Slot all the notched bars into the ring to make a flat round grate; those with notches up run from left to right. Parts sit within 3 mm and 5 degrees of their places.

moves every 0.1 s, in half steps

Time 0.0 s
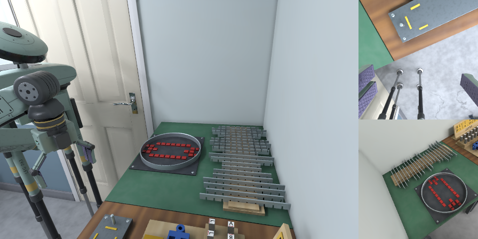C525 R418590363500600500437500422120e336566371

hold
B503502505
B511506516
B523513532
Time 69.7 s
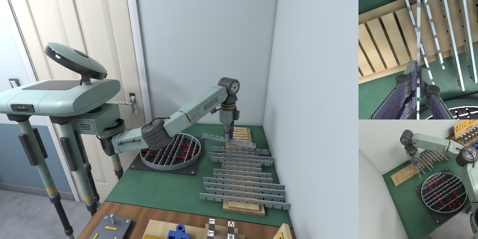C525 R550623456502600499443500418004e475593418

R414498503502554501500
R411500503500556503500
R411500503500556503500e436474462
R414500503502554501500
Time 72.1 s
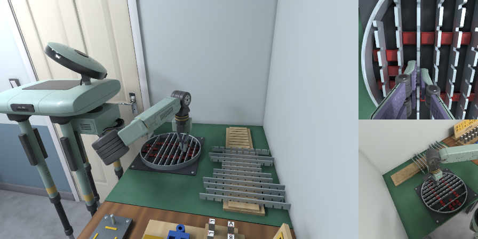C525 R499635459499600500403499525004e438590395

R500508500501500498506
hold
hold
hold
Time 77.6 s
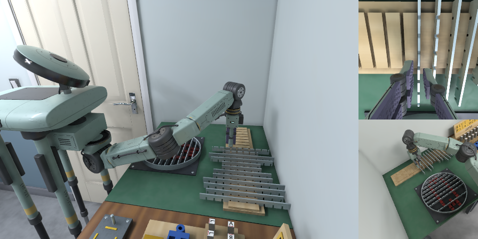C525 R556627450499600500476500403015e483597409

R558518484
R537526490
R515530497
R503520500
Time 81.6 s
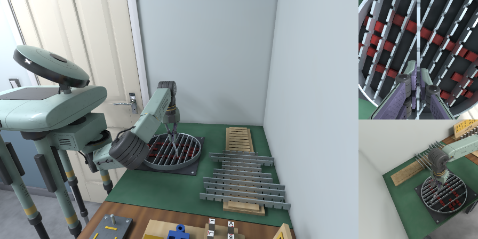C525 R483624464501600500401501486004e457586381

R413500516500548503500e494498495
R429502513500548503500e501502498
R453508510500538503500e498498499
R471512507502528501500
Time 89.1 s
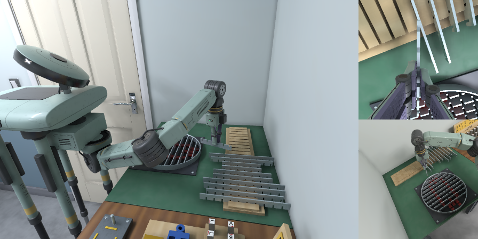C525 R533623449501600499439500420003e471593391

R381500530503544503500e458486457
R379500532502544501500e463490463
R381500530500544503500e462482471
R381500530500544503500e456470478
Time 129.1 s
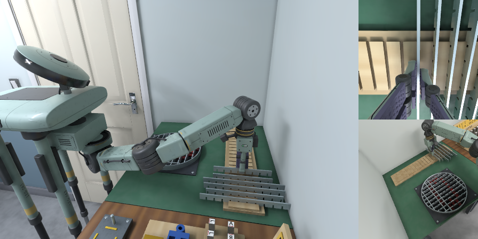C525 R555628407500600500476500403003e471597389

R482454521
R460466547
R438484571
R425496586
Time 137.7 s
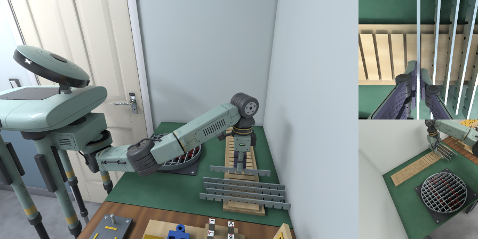C525 R550623402500600500476500403003e468596385

R420484540
R401494550
R392498553
R395500553
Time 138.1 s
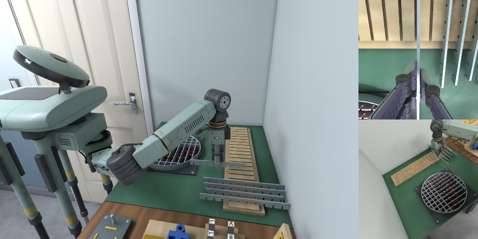C525 R532622412501600499476500403003e456595375

R391502555
R391502555
R392500553e452490476
R394500555e456486481
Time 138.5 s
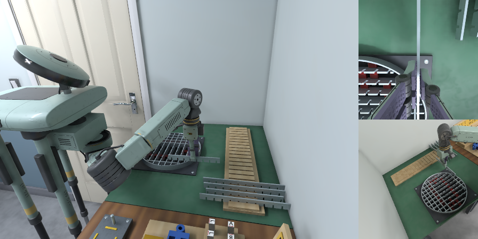C525 R506623425501600500476500403003e445593368

R393500556e460488485
R399500551e468490489
R408502548e472488492
R422502539
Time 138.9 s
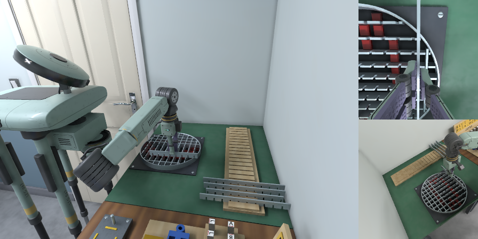C525 R485623436501600500476500403003e437590366

R437504531
R458508522
R476510513
R489508507
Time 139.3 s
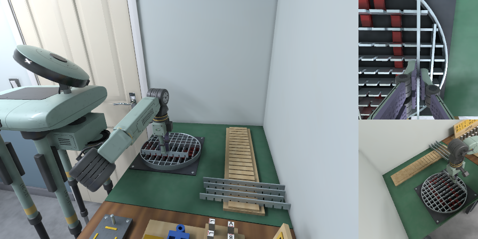C525 R477625440500600500476500403003e435590365

hold
R500500500500502500500
R500498500
hold
R500500500
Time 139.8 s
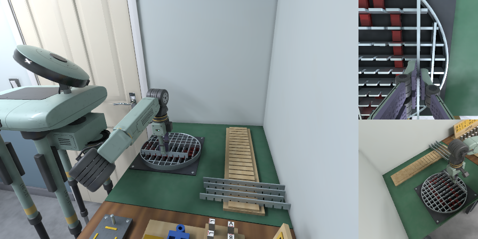C525 R477625440500600500475500403003e434590365

R502506501
R502514501
R500520500
R500520500
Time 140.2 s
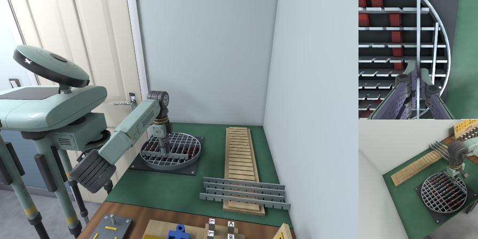C525 R477628441500600500475500403003e435591364

R500518500
R500514500
R500510500
R500508500500500500510
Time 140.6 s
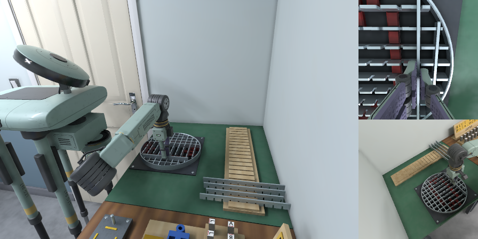C525 R477631441500600500475500403003e435592364

R500506500499500502506
hold
R500500500500500500500
hold
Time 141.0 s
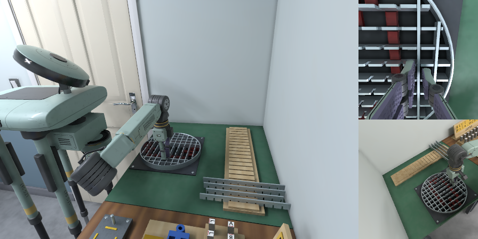C525 R477632441500600500475499403012e435592364

hold
hold
hold
R505478497e493486505
R515458489
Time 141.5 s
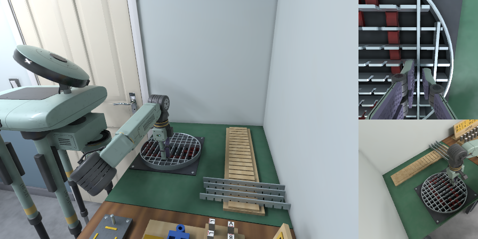C525 R477630440500600500475500403012e435591364

R541460467
R570476444500500500503
R588492430500500500503
R598500423e518522497
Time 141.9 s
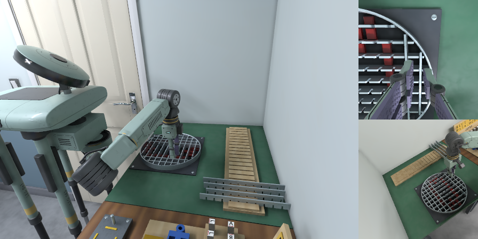C525 R490624430499600500475500403015e437594364

R601502420e521516502
R601504420498498499500e523510507
R597504422e517488514
R589502428e517484517
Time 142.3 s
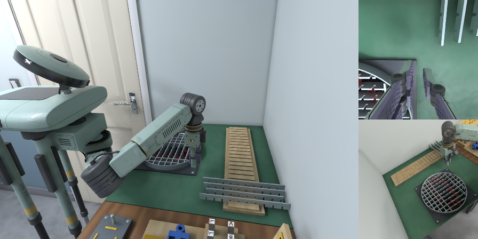C525 R509625414499600501476500403015e441595366

R577500439e524494515
R564504452e527506512
R545506465e521506510
R529508478e513506506
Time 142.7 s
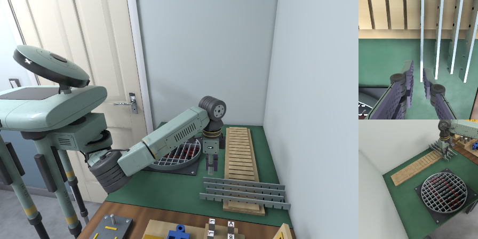C525 R525625401499600500476500403015e447595368

R516504490500498497500e506502502
hold
hold
hold
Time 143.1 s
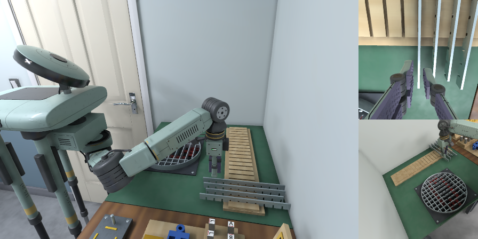C525 R527626400500600500477500403015e448595369

R524500494
R551502486
R575504482500502500500
R588504480
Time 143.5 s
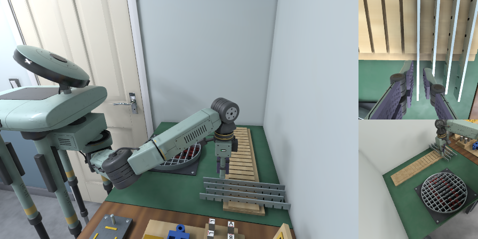C525 R536626397500600501476500403015e455596373

R586510481
R570518485
R543526489
R518530494
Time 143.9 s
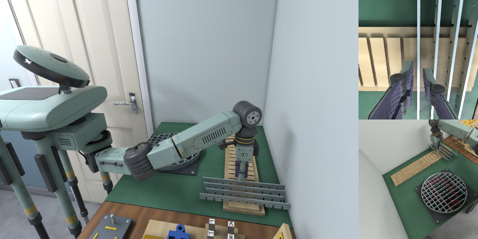C525 R551629394499600501476500403015e466598383

R504522498
R500510500498500499500
hold
hold
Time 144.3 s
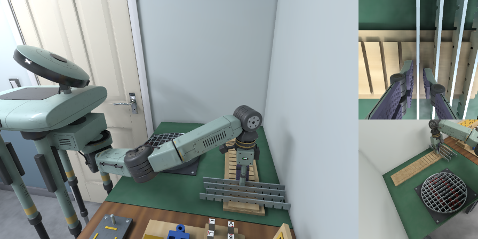C525 R551633393500600500476500403015e466599381

hold
R500500500500500500485
hold
hold
hold
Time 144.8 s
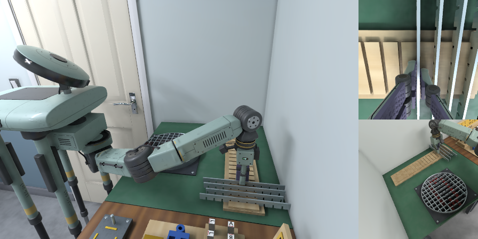C525 R551633393500600500476500403004e466599381

hold
hold
hold
hold
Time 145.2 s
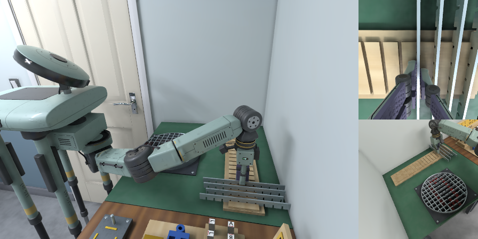C525 R551633393500600500476500403004e466599381

R500484500
R499466502
R492452509
R483452520
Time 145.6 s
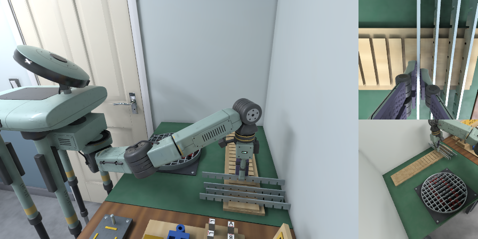C525 R550626395500600500476500403004e466596383

R461468543
R437484565
R420494579
R416498584
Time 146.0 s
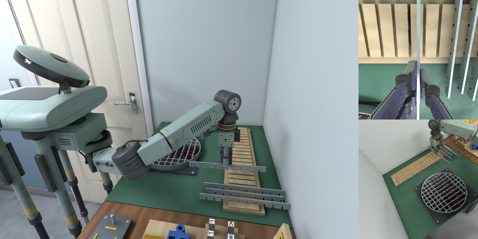C525 R539622407501600499476499403004e459593378

R417500587
R418500588
R417500587
R417500587502502501500e481480497
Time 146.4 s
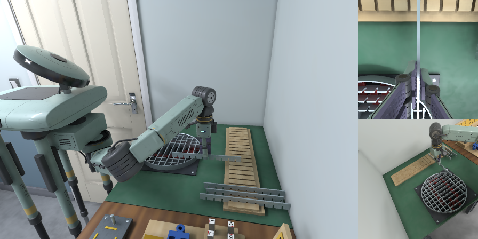C525 R519623428501600499476499403004e453591374

R415500588e485476503
R415500588e491478508
R415500588e497478513
R415500588e506482518
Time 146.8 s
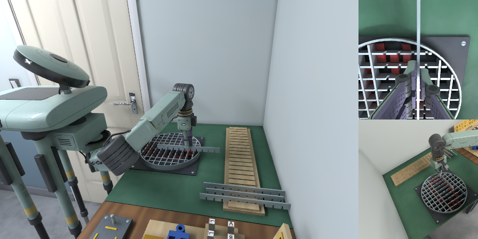C525 R501623447501600499475499403004e450586376

R422500583e526502519
R427502577e532504521
R437502565e530502523
R451502553e536512522
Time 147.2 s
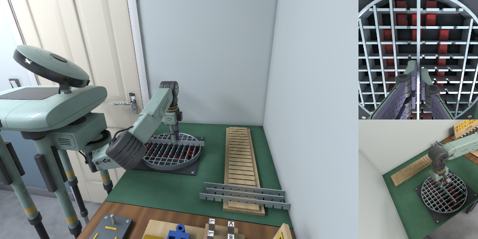C525 R487623462501600499475500403004e456585380

R468508535e531518516
R483512520
R492506509
R497502503
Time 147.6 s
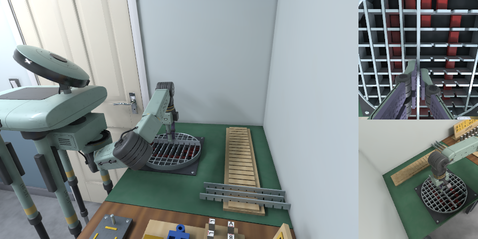C525 R484625466500600500475500403004e460587383

hold
hold
R500506500
R500514500
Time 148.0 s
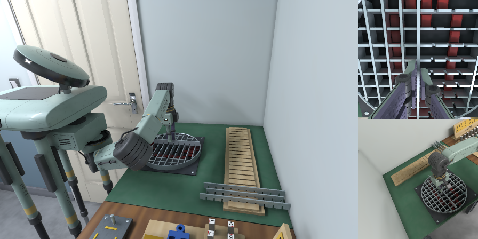C525 R484627466500600500475500403004e460588382

R500520500
R500520500
R500516500
R500514500
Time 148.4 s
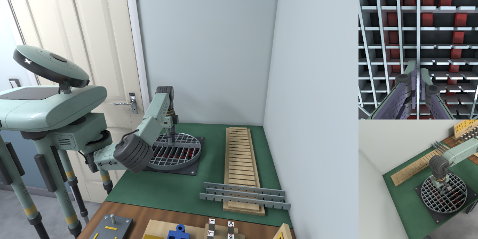C525 R484630467501600500475500403004e460589382

R500514500
R502512501500500503510
R500504500500500500506
R500502500
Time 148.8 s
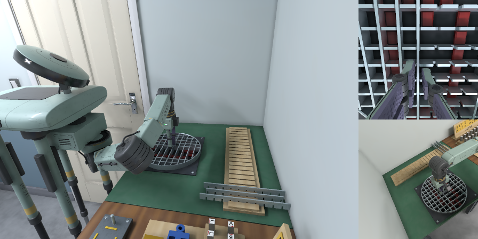C525 R484632466500600500475500403014e461590381

hold
hold
hold
hold
hold
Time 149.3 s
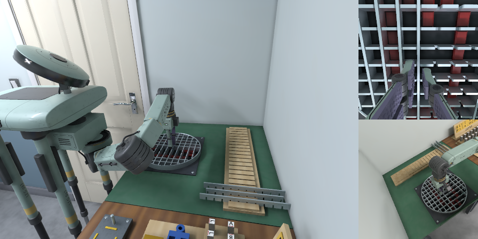C525 R484632467500600500475500403012e461590381

hold
R503482497
R507462488
R523458460
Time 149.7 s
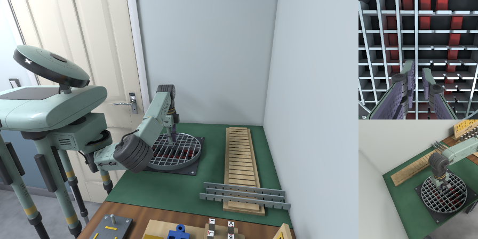C525 R485627465500600500475500403012e460589381

R541472430500500500503
R553488409
R561496400e468532457
R562502398e454506464
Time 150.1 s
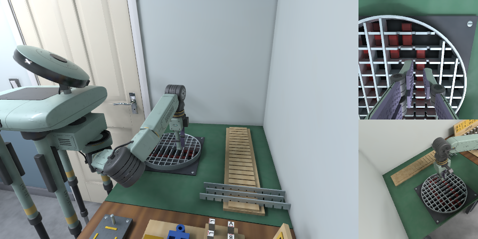C525 R496624445500600501475501403015e454595373

R562502395e453496469
R562500392e465506473
R563502394e466494482
R562504398e472490490
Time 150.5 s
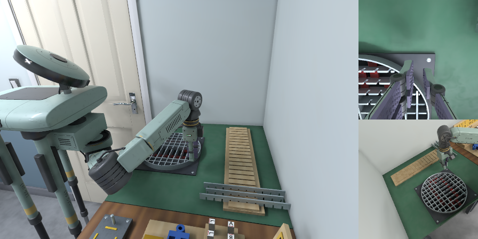C525 R509625422500600501475501403015e445595367

R562500395e488500493
R560502401e501510496
R555502410498498499500
R547502422
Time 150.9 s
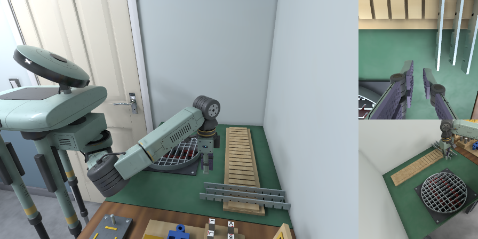C525 R521625401500600501476501403015e444597366

R539502438
R526504459
R518506476
R510504488
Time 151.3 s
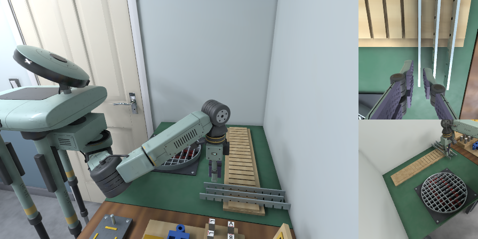C525 R526626393500600500476500403015e446598367

R504502495
hold
hold
R525500495
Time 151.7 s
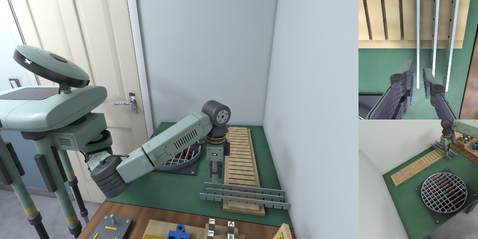C525 R527626392500600500476500403015e446598367

R550500490
R573502485
R584506481
R581510482
